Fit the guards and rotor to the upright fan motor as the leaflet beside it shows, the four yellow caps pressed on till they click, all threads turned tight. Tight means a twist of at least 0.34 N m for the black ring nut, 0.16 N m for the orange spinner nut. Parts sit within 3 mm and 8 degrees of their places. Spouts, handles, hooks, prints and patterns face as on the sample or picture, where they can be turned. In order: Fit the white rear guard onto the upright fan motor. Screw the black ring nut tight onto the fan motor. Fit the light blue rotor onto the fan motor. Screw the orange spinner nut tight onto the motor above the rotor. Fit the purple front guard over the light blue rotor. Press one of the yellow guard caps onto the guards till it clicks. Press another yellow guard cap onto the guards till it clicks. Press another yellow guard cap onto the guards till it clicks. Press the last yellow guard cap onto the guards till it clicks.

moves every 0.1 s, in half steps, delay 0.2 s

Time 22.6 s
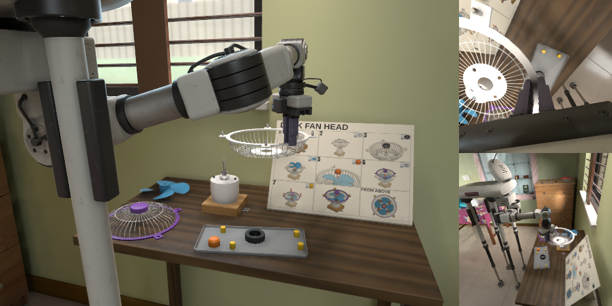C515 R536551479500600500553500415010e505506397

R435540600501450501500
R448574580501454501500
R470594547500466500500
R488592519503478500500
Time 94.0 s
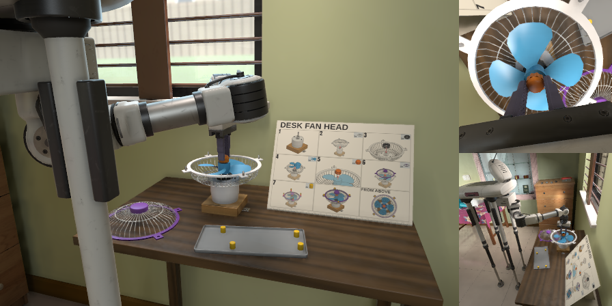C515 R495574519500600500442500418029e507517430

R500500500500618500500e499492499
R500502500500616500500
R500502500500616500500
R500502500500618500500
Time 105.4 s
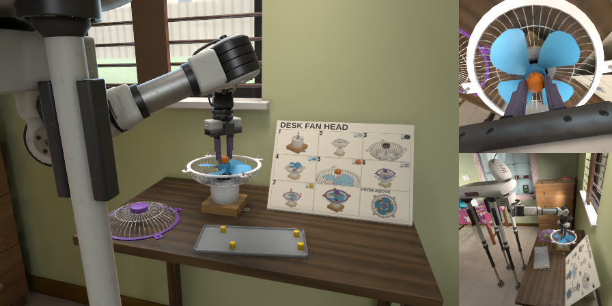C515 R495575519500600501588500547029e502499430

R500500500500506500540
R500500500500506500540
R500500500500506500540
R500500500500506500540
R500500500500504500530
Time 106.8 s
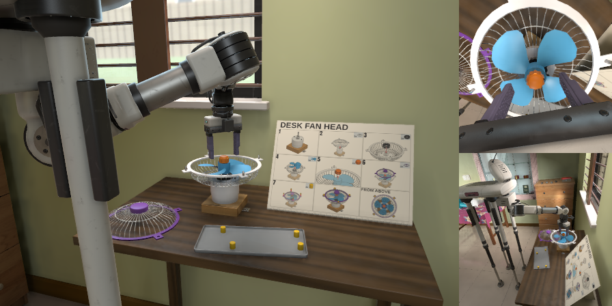C515 R494570518500600501588500547078e502497429

R390512460500420500500e508514488
R380538458500414500500e507520499
R382550457499414501500e507526513
R383554458499412501500e506530524
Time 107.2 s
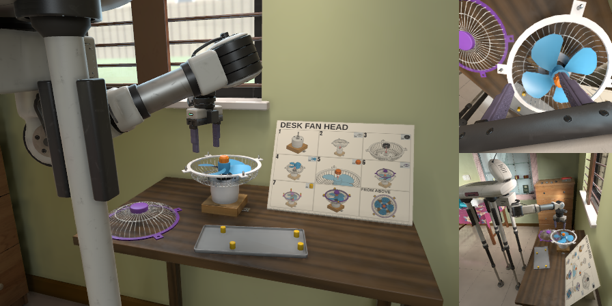C515 R475567512500600501555499583078e504500427

R384558459500412500500e504532534
R387560460500414500500e501534545
R390562460499416501500e495534556
R398562463499420501500e492536562
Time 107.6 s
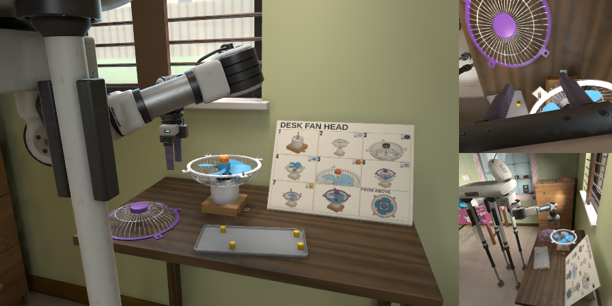C515 R452578504500600501496499600078e504506433

R411562468500428500500e487534563
R440552479500452500500e491532549
R471542489500476500500e494524529
R490524495
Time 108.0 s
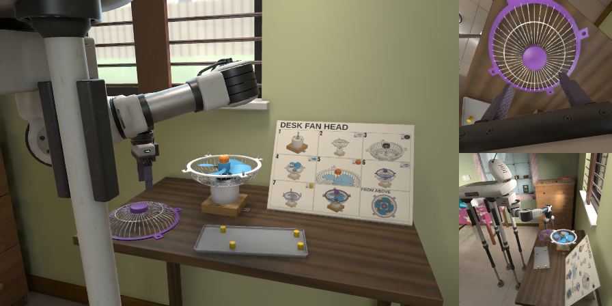C515 R432591497500600501445500584078e502513445

hold
hold
hold
R501500501
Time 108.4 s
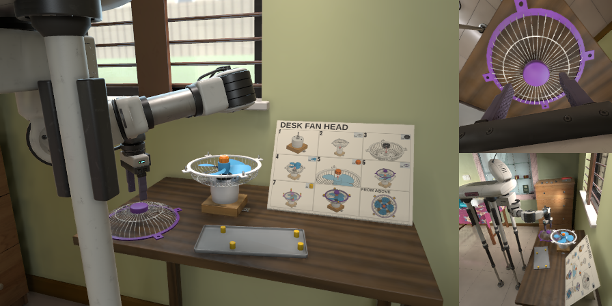C515 R430595496500600500441500580078e502515447

hold
R501500501
R501500501
hold
hold
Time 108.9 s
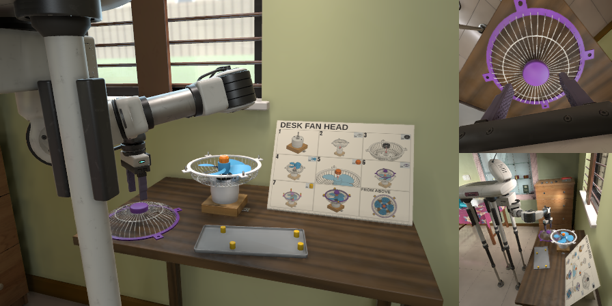C515 R430595496500600500441500581078e502515447

hold
R500516500
R500534500
R501546501
R500544503
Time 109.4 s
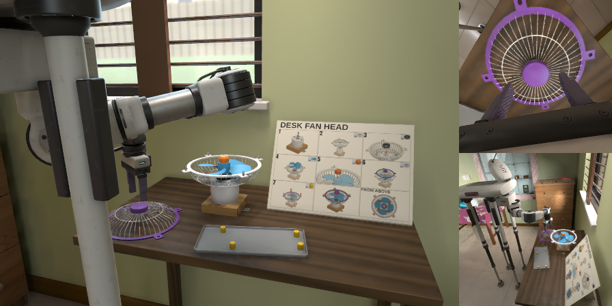C515 R430598496500600500441500581078e502516448

R499536501
R499524499
R501512499
hold
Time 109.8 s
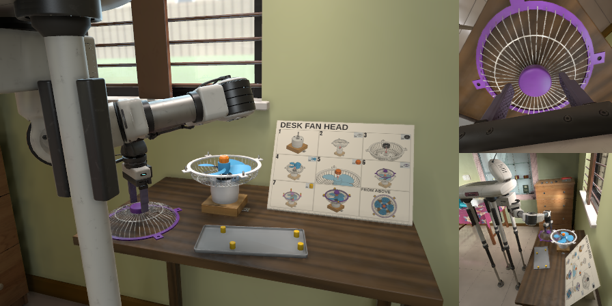C515 R430606496500600500441500581078e502521449

R500500500
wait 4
R499500499
hold
hold
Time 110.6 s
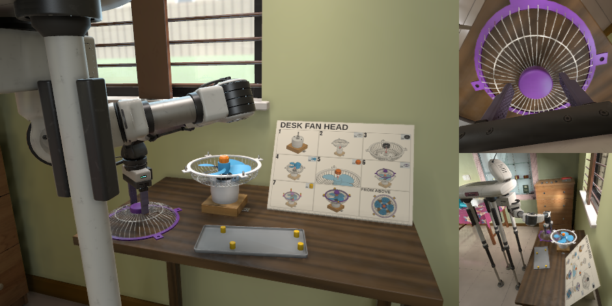C515 R430606496500600500441500581078e502521449

hold
R500500500499498501460
R500500500499498501460
R500500500500500500460
R500500500500502500460
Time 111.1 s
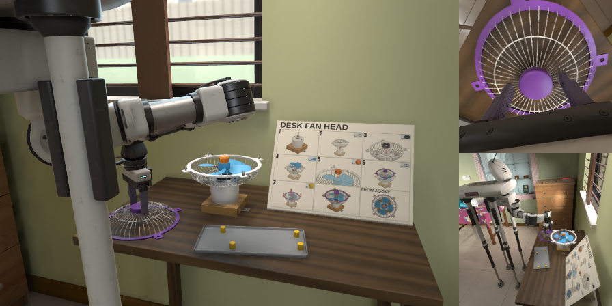C515 R430606496500600500440500580075e502521449

R500500500500500500460
R500500500500500500490
R499488499500500500490
R496470498500500500490
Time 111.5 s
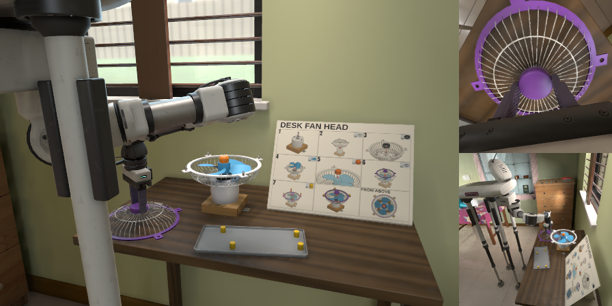C515 R430606496500600500440500580052e502521449

R487442495
R473412492500502500500
R469384490500504500500
R476368492500506500500
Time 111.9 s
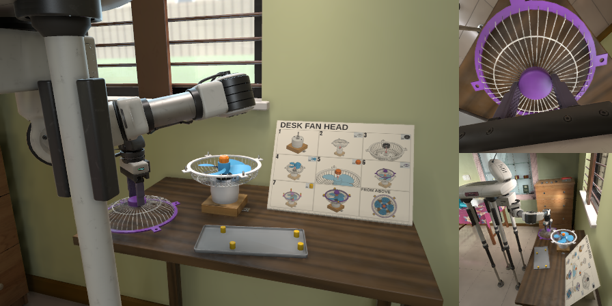C515 R427595495500600500441500581052e501515449

R500364500500506500500e494442470
R531368513500506500500e502456455
R565388524499508501500
R598416535499508501500
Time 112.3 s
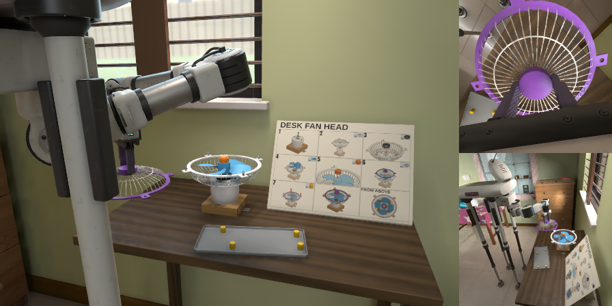C515 R426568495500600501444499583052e500503443

R621444544500508500500
R631462548500508500500
R634476548499508499500
R637486549500508497500
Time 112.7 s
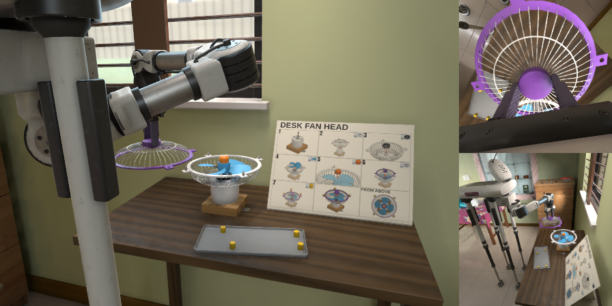C515 R449555503499600500449499586052e503502431

R639494549501506499500
R639500549501506499500e509524495
R634514548501506499500
R621532544500506497500
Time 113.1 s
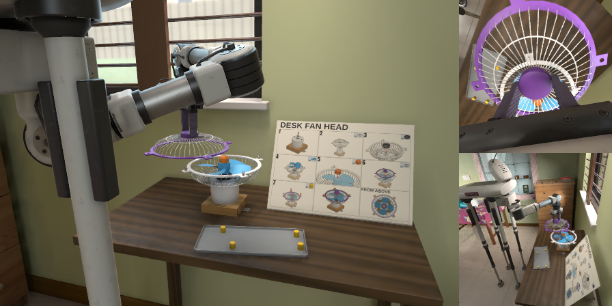C515 R477552512499600500453499588052e505505428

R589546532500506497500
R546552518
R514542506501500499500
hold
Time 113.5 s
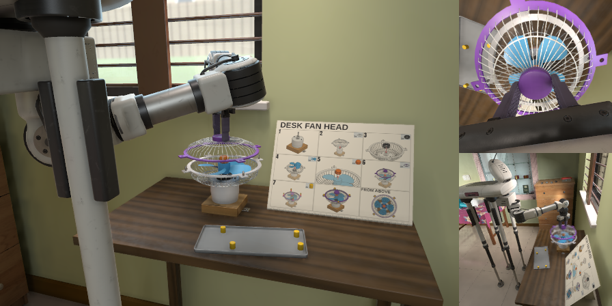C515 R495560519499600500456500590052e506511430

R500506500
hold
R500500500
R500502500
R500506500
R500510500
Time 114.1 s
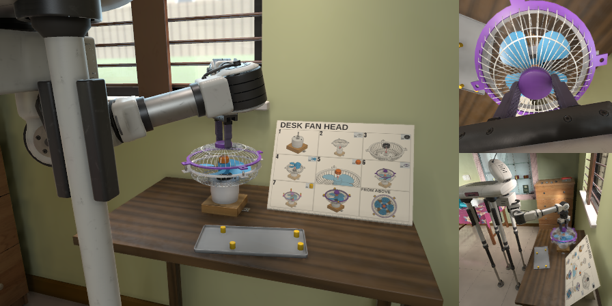C515 R495563519500600500455499590052e507512430

R500510500499500501500
R500510500
R499512501
R499512501
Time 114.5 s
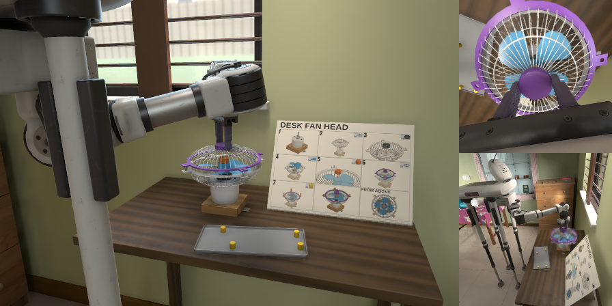C515 R495565519499600500455500590052e507513430

R500510500
R500510500
R500512500
R500510500
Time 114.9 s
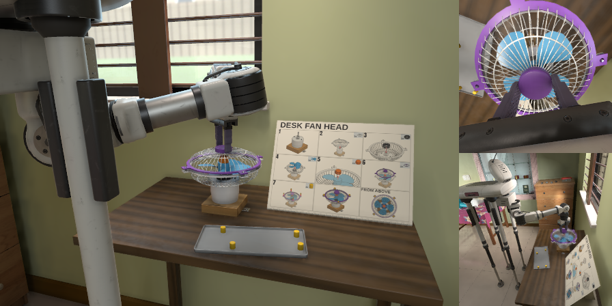C515 R495567519499600500455500590052e507514430

hold
hold
R500500500
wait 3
R500500500500500500513
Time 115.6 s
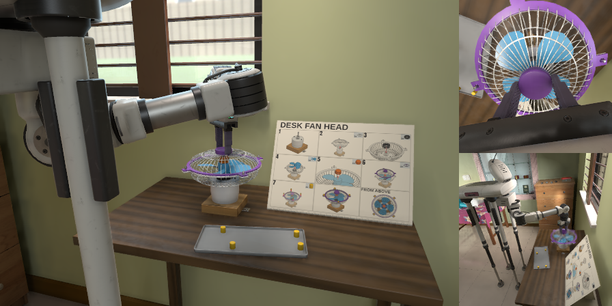C515 R495568519499600500455500590052e507514430

hold
hold
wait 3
R500494500
R499478499
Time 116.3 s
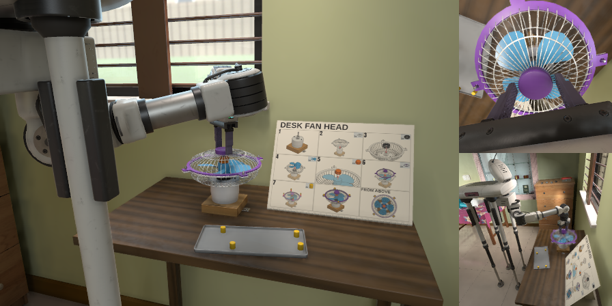C515 R495568519499600500455500590065e507514430

R501466483500496500500
R507462448500490500500
R510472410500482500500
R512494386500474500500
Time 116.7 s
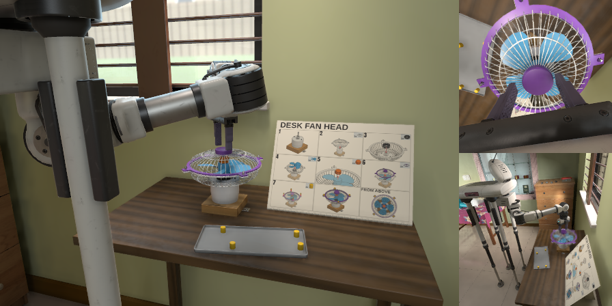C515 R495563515499600500453500588065e507512426

R511514376500468500500
R511526373500466500500
R513530372499464501500e487532373
R513538375499464501500e479540376
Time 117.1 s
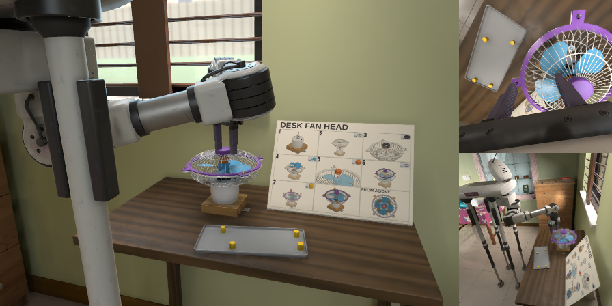C515 R498564490500600500436500577065e508513401

R512548380499466501500e470544378
R512560386500466500500e461550384
R509574397500466500500
R508592414497466500500
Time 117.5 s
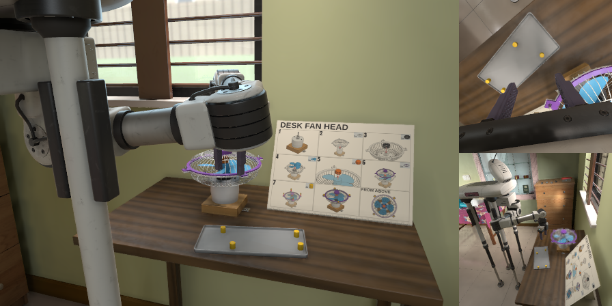C515 R500573466500600500419500558065e502522376

R506606438497466500500
R503610465500468500500
R499598484500476500500
R499574496500486500500
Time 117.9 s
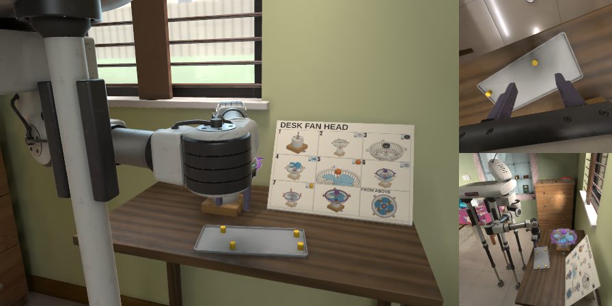C515 R501594452500600500407500538065e495534363

R500546500
R501520501
hold
hold
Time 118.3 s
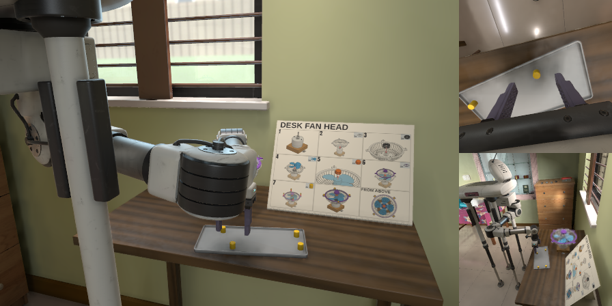C515 R501605451500600500405500532065e494539362

R499514501500500500469
R499530501e499522501
R497540500
R499538501
R499532501
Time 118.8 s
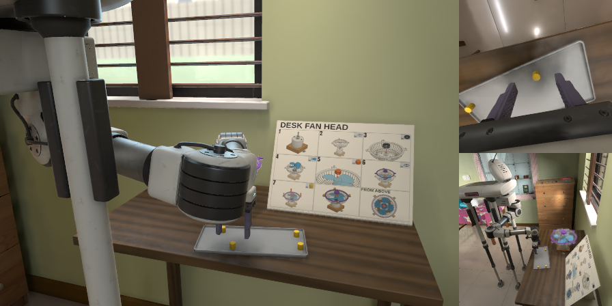C515 R501609452500600500405500532054e494542363

R500522500
R501512499
R500504500
hold
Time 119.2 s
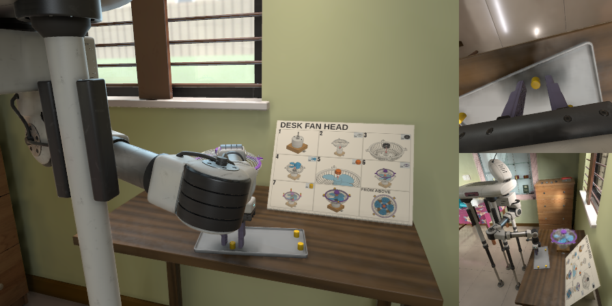C515 R501615452500600500405500532034e494544363

hold
R500500500500500500466
hold
hold
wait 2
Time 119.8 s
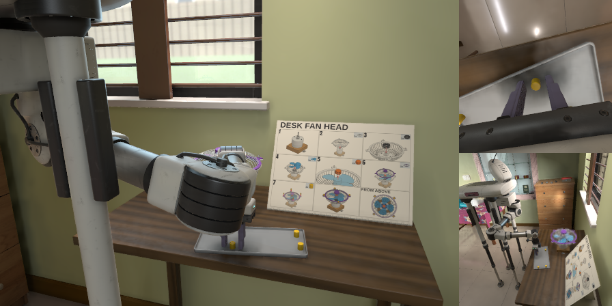C515 R501615452500600500405500532034e494544363

hold
R500496500
R501480504
R502460511500496500500
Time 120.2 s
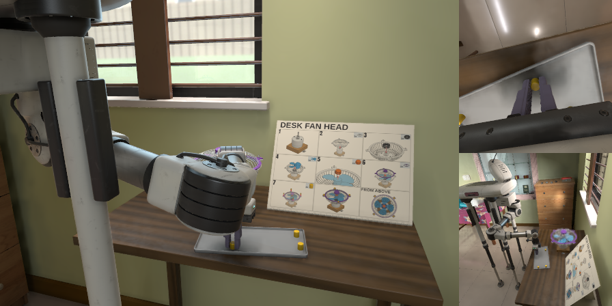C515 R501615452500600500405500532014e494544363

R508432533500486500500
R513410556500476500500
R517396574500470500500e542452570
R519392583500468500500e542452581
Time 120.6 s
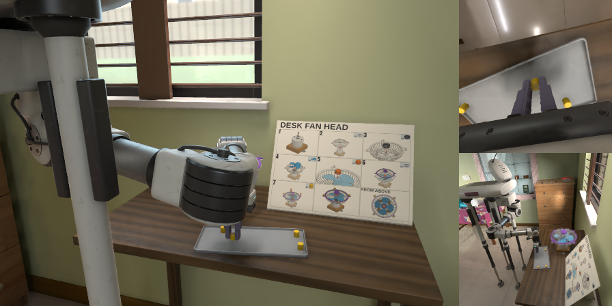C515 R502605456500600500403500526014e498538369

R522390589500468500500
R521392592500468500500
R520400590500468500500
R518412584500470500500
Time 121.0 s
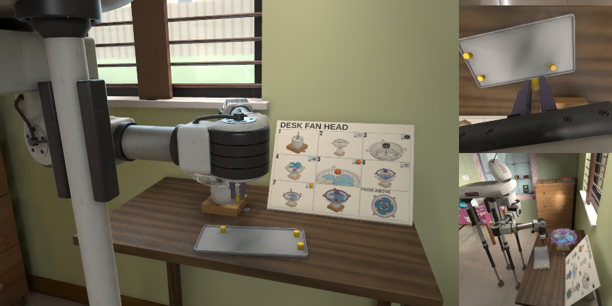C515 R506582473500600500400500504014e506527386

R513450561500478500500
R508490536501488499500
R505510514
hold
